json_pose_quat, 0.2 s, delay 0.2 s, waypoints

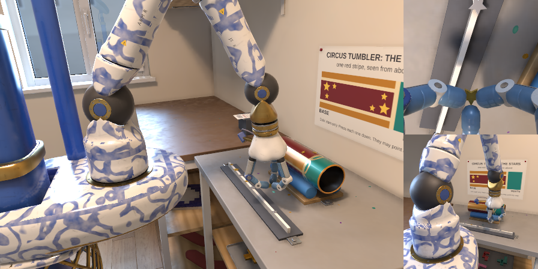R 420 -96 66, 13 2 -99, 97 -21 12, 11, tips 0 -14 133, 12 7 133, -10 6 133. Base. Camera 104 -671 429, 23 92 -32, 96 -26 -6
{"arm": {"position": [0.420, -0.096, 0.066], "rotation": [0.032, 0.776, 0.628, 0.056], "gripper": 0.011, "thumb": [0.000, -0.014, 0.133], "index": [0.012, 0.007, 0.133], "middle": [-0.010, 0.006, 0.133]}, "base": [0.000, 0.000, 0.000]}

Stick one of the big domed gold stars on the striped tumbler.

{"arm": {"position": [0.488, -0.074, 0.129], "rotation": [0.141, 0.763, 0.613, 0.150], "gripper": 0.000, "thumb": [0.000, -0.012, 0.132], "index": [0.011, 0.006, 0.132], "middle": [-0.009, 0.006, 0.132]}, "base": [0.001, 0.000, 0.000]}
